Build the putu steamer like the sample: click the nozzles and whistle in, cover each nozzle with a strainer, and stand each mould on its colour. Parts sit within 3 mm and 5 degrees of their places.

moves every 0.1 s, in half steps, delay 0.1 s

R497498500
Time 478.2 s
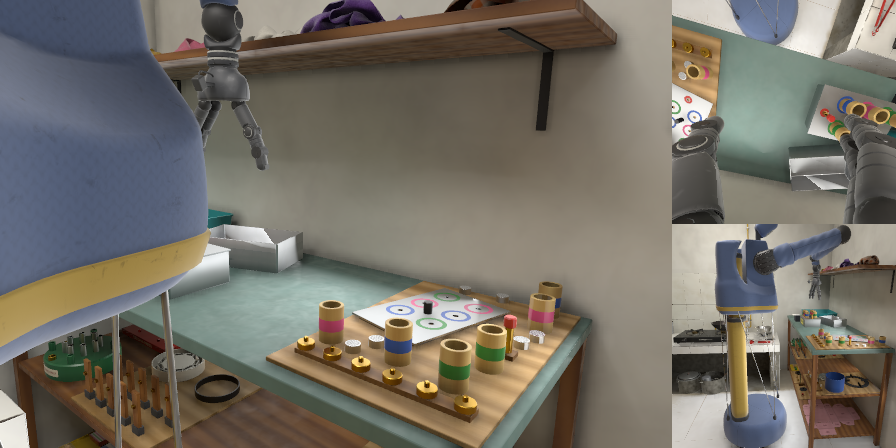C511 R444517493500600500411500546152t500408677i515590678m485590678e534403440

B499502503
B497507510
B495513519
R490498498 B492520529
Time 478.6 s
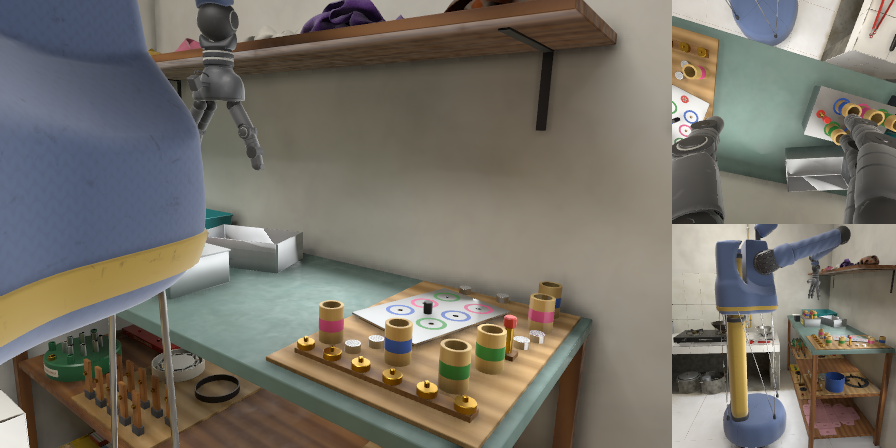C511 R439517494499600500411500545152t500408677i515590678m485590678e531403442

B489527539
B486533548
B483538556
B481542562
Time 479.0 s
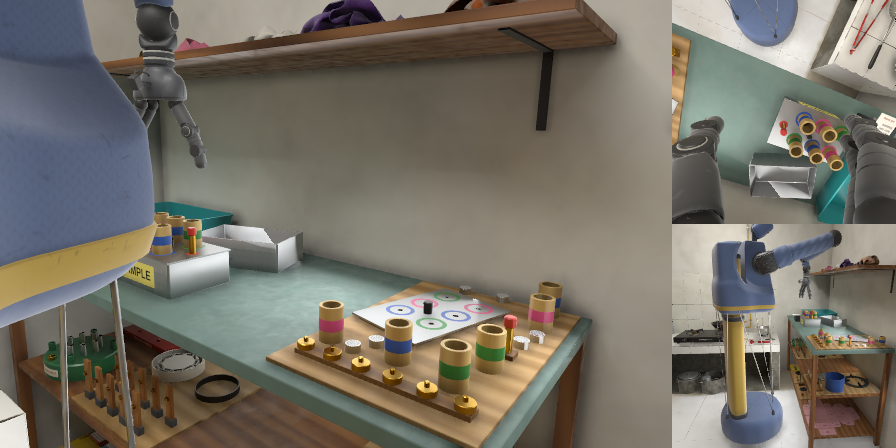C511 R405517497500600500406500533152t500408677i515590678m485590678e506403455

B479546568
B477550574
B475553578
B474555582
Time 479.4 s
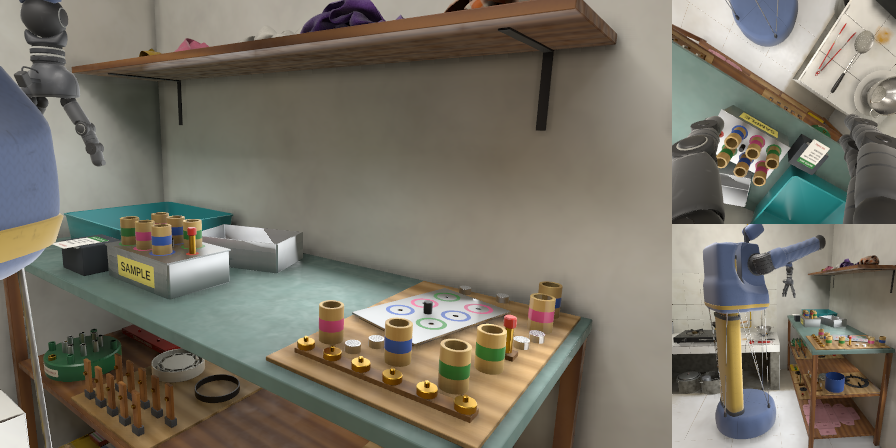C511 R351517491500600499401500513152t500408677i515590678m485590678e460403471

B474556584
B474556583
B474555582
B474554580
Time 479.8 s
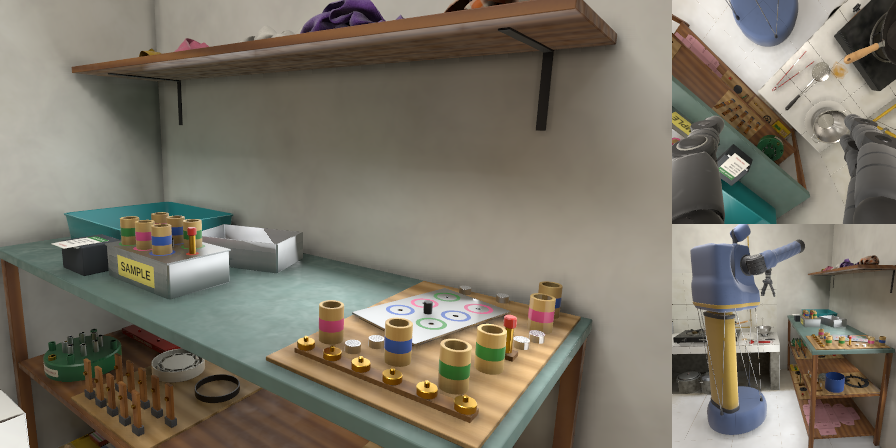C511 R288517471500600500401500489152t500408677i515590678m485590678e400403477

B476552577
B477549572
B479545567
B482540560
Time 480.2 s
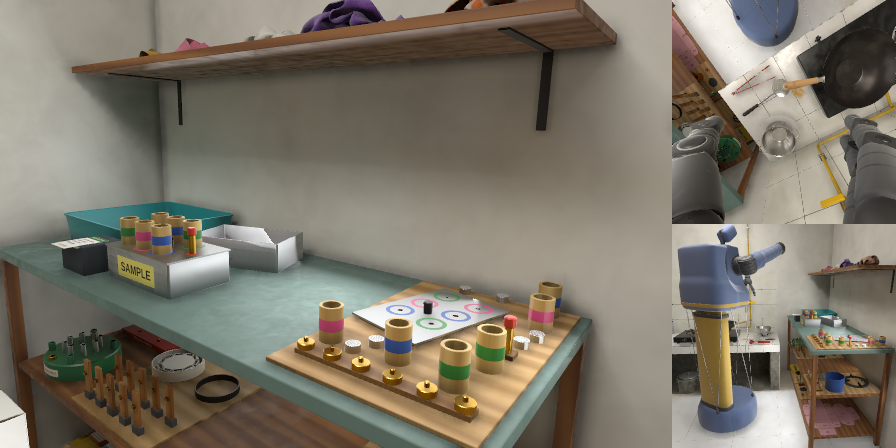C511 R237517440501600500406500467152t500408677i515590678m485590678e344403470

B485535552
B487530543
B490524534
B493517525
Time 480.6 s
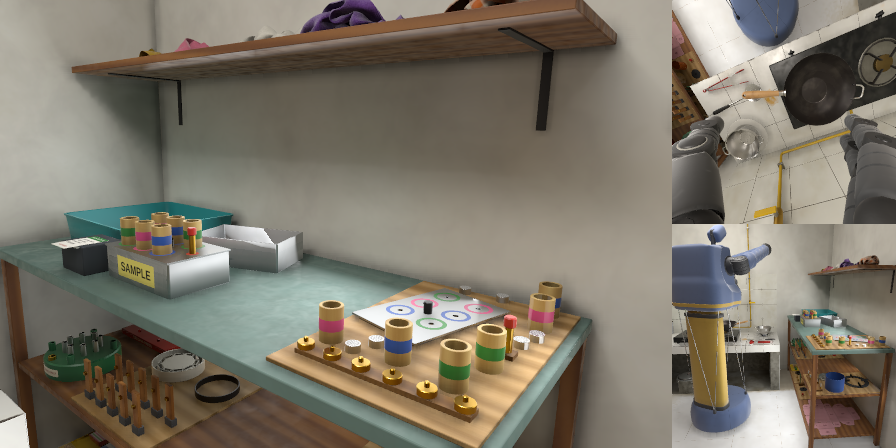C511 R208517413501600500411501454152t500408677i515590678m485590678e306403458

B496510515
hold
hold
hold
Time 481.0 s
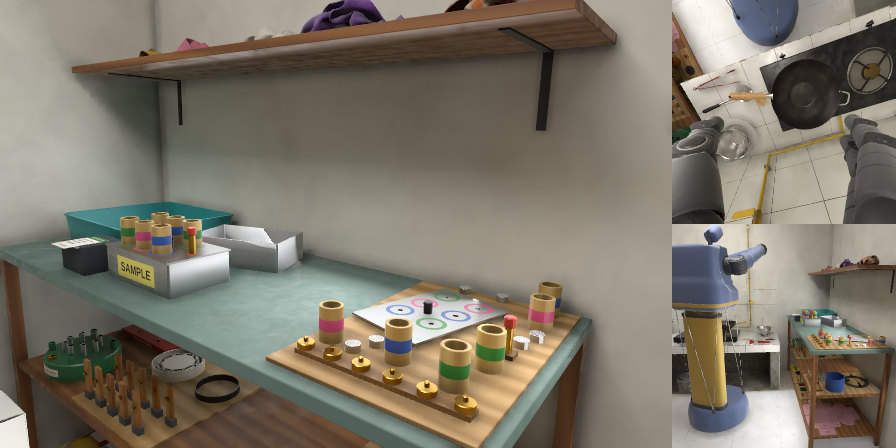C511 R201517406501600500413500450152t500408677i515590678m485590678e295403453

hold
hold
hold
R514508503t500506500i500494500m500494500e513488502
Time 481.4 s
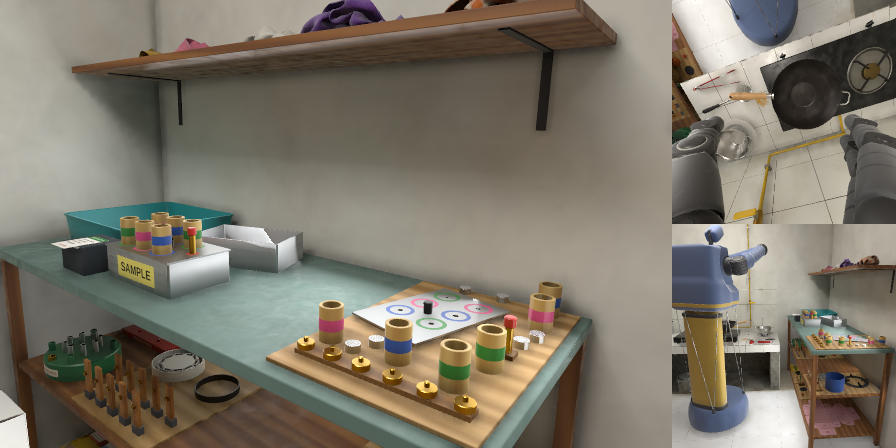C511 R202517406500600500413500451152t500408677i515590678m485590678e295403453

R535520516t500512500i500488500m500488500e528476506
R560534528t500511500i500489500m500489500e548492523
R577544537t500510499i500490499m500490499e562518541
R588550542500498500500t500507499i500489499m500489499e574528548
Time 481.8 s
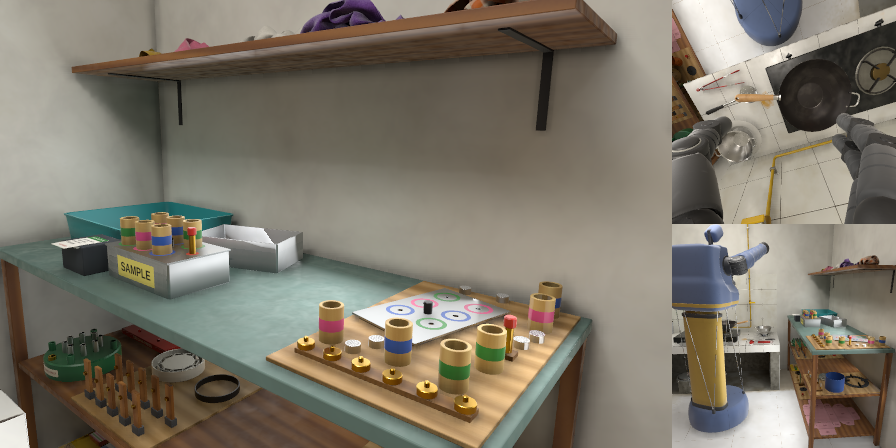C511 R211523410500600500413500451136t500420677i515578679m485578679e301400455

R591550542t500506500i500489500m500489500
R593550541t500506500i500488500m500488500
R591548540t500507500i500487500m500487500e581532541
R593548541t500508500i500488500m500488500e583528537
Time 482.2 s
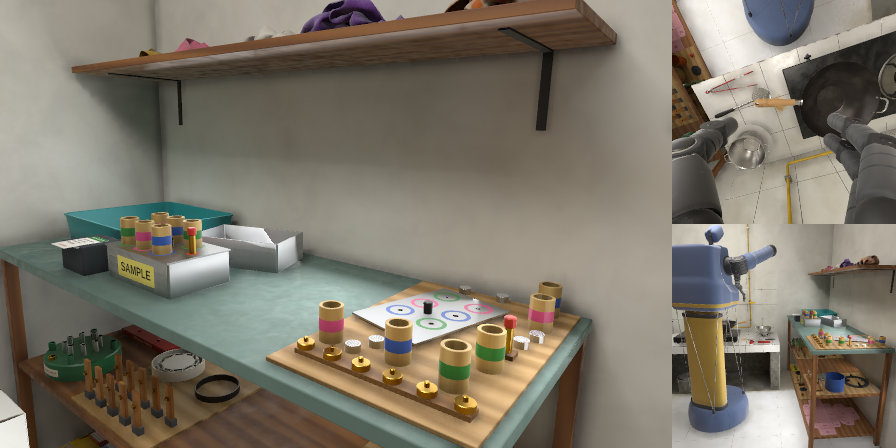C511 R230534420500600500414499450114t500428677i515565678m485565678e317406465

R594548540501498499500t500508500i500488500m500488500e586530534
R594546540t500508500i500488500m500488500e589532531
R594544540t500509500i500488500m500488500e591530528
R596540538t500509500i500488500m500488500e600544528
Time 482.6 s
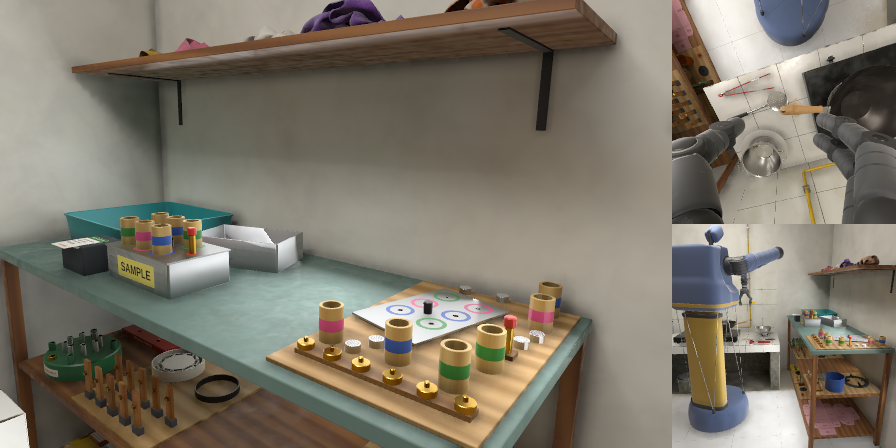C511 R251545429500600500414500449090t500438677i515550678m485550678e336412472

R597540537t500510500i500488500m500488500e606552526
R598540536499498499500t500510500i500488500m500488500e606542517
R598536536t500511500i500488500m500488500
R601536536t500512500i500488500m500488500
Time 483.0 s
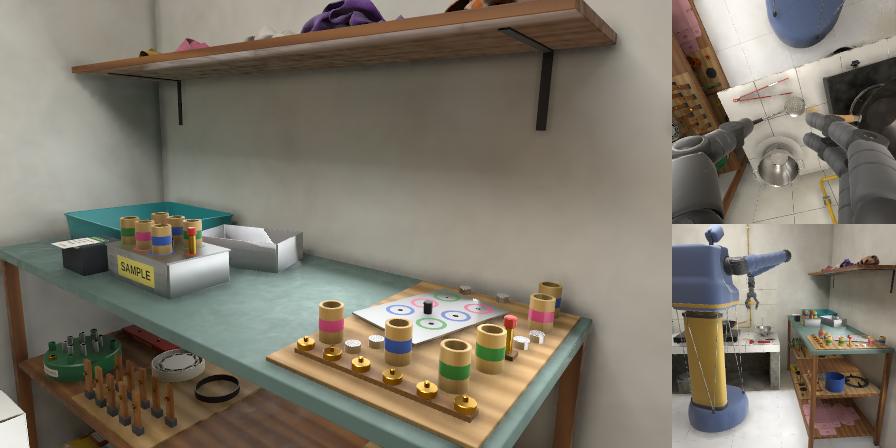C511 R269553437500600499414499448067t500448677i515538678m485538678e357420477

R601534536501500499500t500512500i500488500m500488500
R603532534t500512500i500495500m500495500e610524493
R604530533501498499500t500512500i500495500m500495500e616520488
R604526530t500512500i500497500m500497500e619522482
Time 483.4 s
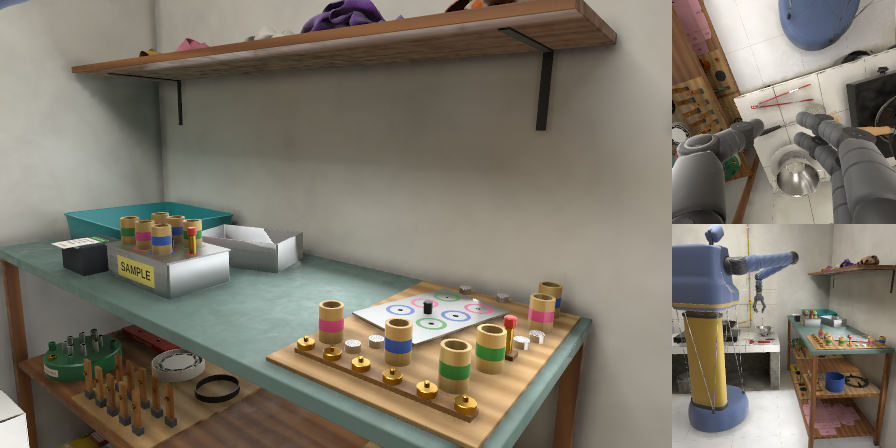C511 R294561446500600499415499448038t500464677i515525678m485525678e381426477

R606526529t500505500i500499500m500499500e621526475
R607522527t500508498i500492498m500492498e622526468
R608520526501500499500t500504500i500499500m500499500e624528461
R609516523501498499500t500509497i500494498m500494498e621522455
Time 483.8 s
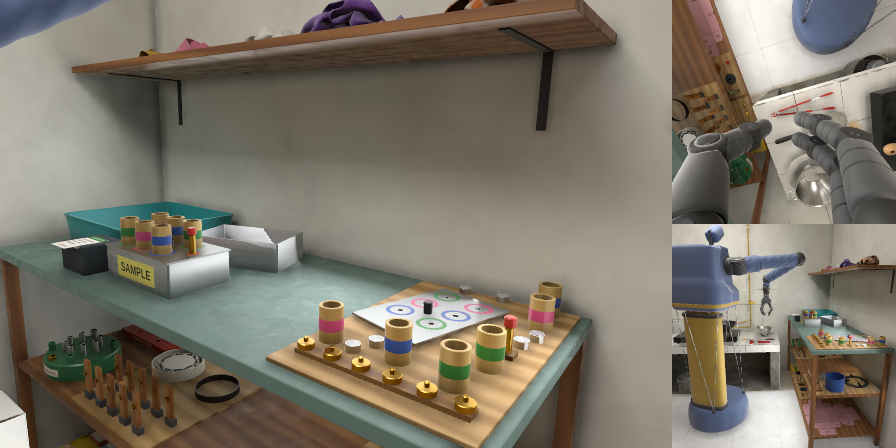C511 R317567452500600499415499447023t500474676i515520677m485520677e407431472

R610516522t500519493i500487495m500487495e624524447
R610512519t500502500i500499500m500499500e620524440
R611510517t500495503i500506502m500506502e623526431
R612506515
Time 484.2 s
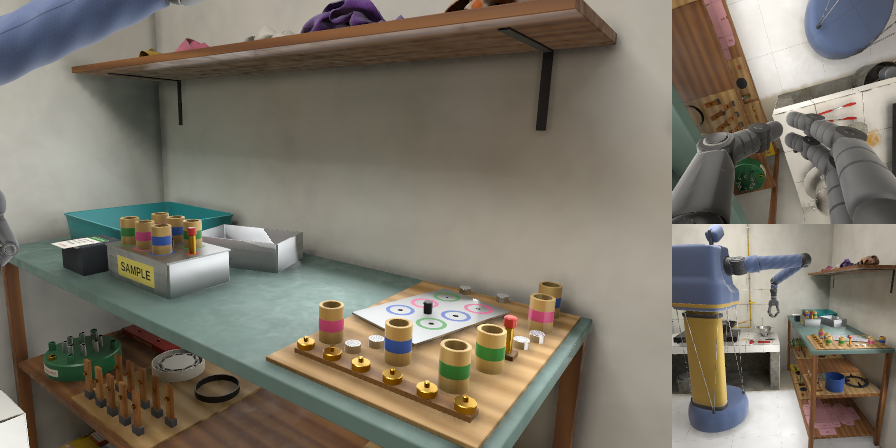C511 R340571457500600499416499446006t500485673i515514675m485514675e433436460

R614504512501498499500
R613502507
R613498507
R613496505
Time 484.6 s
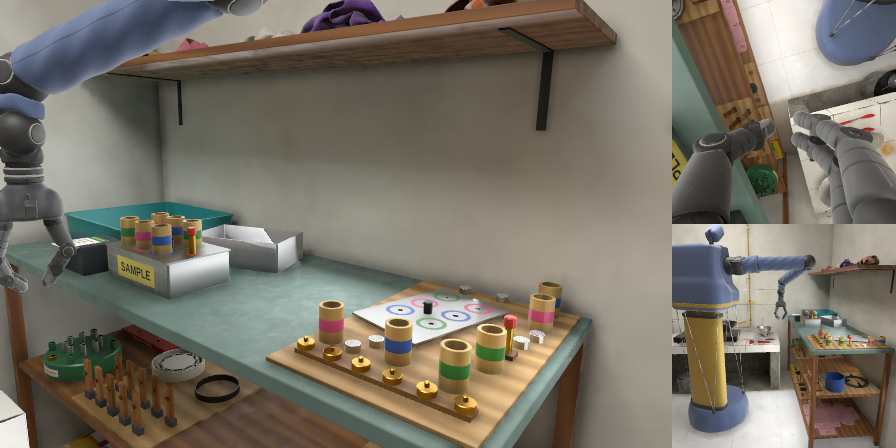C511 R365572460499600500416499446021t500477677i515521678m485521678e459443442

R612496500
R610494499500498497500
R608492496
R608490493e564538394
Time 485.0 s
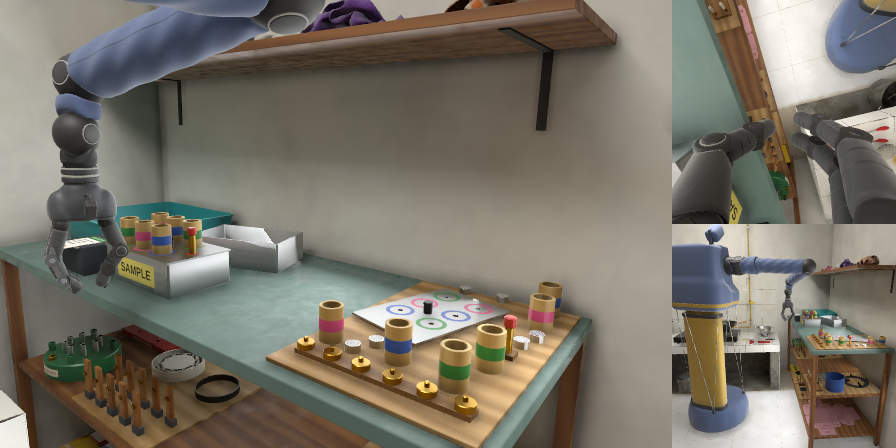C511 R389572460499600500417499445022t500477677i515522678m485522678e479454418

R609488492e555532393
R613486488e550530390
R613486488e546536386
R613486485501498499500e537528392
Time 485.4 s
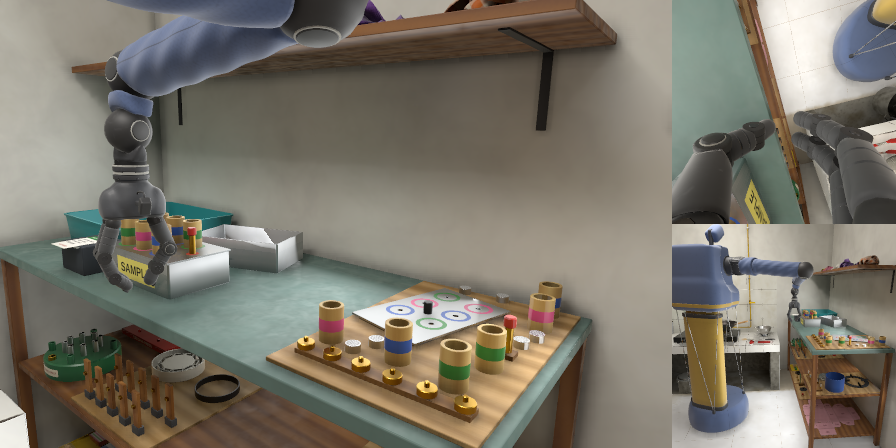C511 R412570459499600500417499445022t500477677i515522678m485522678e492462395

R611486482e528510406
R611486482e524496413
R609484481e520492417
R609484478e517488420
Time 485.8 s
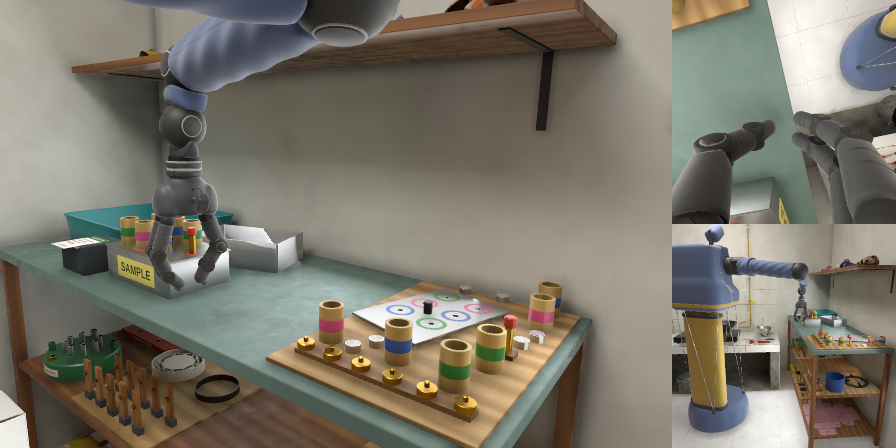C511 R434568456499600500417499444022t500477677i515522678m485522678e499465372

R611486476500498497500
R611488473
R608488473
R608488473
